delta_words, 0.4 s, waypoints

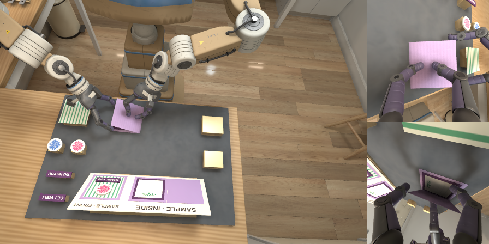R -192 673 298, 52 80 -31, 4 34 94, 86, tips 0 -47 147, 0 55 146. L -121 672 316, -49 78 -38, -86 -51 6, 15, tips 0 16 146, 0 -16 146. Base. Camera 718, 9 91 40, 100 -10 0

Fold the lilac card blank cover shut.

R left 46 up 24 away 5 tipaway 0 open 14t500493499i500502500 L right 2 down 17 near 1 tipnear 1 tipright 15t500499500i500499500 B500500500
